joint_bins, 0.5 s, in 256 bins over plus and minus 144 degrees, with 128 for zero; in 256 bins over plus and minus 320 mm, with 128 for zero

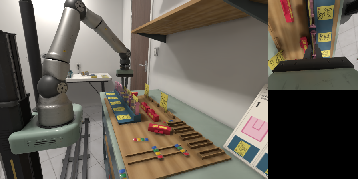R joints -52 19 -23 112 9 51 112, 420 241 137, 0 0 -100, -100 -4 0, 13. Torso joints 460. Base. Camera 219 -665 364, 28 93 -26, 96 -28 3

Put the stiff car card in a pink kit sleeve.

128 127 128 126 127 131 129 31 128 128 128 128
